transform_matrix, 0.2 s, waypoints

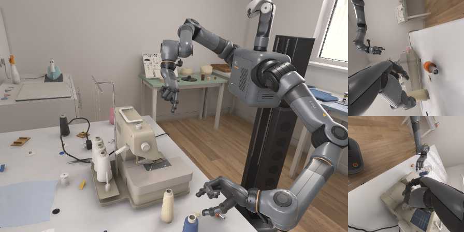R 517 145 1000, 40 -12 -91, -42 86 -30, 0, tips 35 77 95, 30 110 121, 6 40 65, -13 38 60. L 419 537 813, 90 0 -43, -12 96 -24, 31, tips 17 -13 124, 26 -78 125, 6 -44 75, -13 -40 66. Base. Camera 605 1051 1312, -14 -91 -38, -99 12 6
right matrix: -0.814 -0.417 0.405 0.517 -0.499 0.859 -0.117 0.145 -0.299 -0.297 -0.907 1.000; gripper: 0.000; thumb: 0.035 0.077 0.095; index: 0.030 0.110 0.121; middle: 0.006 0.040 0.065; ring: -0.013 0.038 0.060
left matrix: -0.411 -0.118 0.904 0.419 -0.268 0.963 0.004 0.537 -0.871 -0.241 -0.427 0.813; gripper: 0.031; thumb: 0.017 -0.013 0.124; index: 0.026 -0.078 0.125; middle: 0.006 -0.044 0.075; ring: -0.013 -0.040 0.066
base: 0.000 0.000 0.000

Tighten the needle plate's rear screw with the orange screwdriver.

right matrix: -0.813 -0.417 0.405 0.517 -0.499 0.859 -0.117 0.145 -0.299 -0.297 -0.907 1.000; thumb: 0.035 0.077 0.094; index: 0.029 0.110 0.120
left matrix: -0.502 -0.199 0.842 0.412 -0.320 0.947 0.033 0.536 -0.803 -0.253 -0.539 0.813; thumb: 0.017 -0.014 0.124
